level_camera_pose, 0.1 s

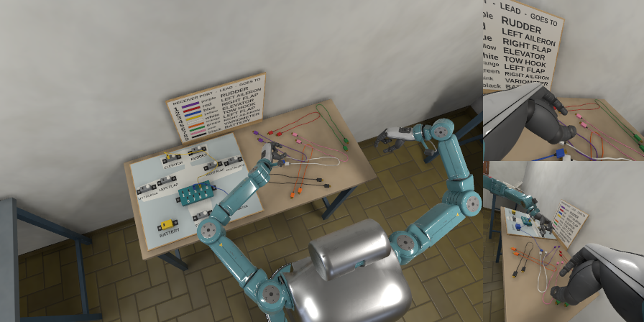R 554 1114 586, -28 95 -14, -84 -17 51, 14, tips 15 26 124, 15 68 125, 7 44 74. L 158 1201 622, 74 58 34, 42 0 -91, 15, tips 15 -26 124, 15 -68 125, 7 -44 74. Base. Camera 1356, -2 90 43, 100 2 0
R638778396472595486416483551014t500500500i500500500m500500500 L539800406574558534542500409015t500500500i500500500m500500500 B500500500

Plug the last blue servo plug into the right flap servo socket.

R638778396472595487416483551015t500500501i500501500 L538804405575557533541500409015i500501500
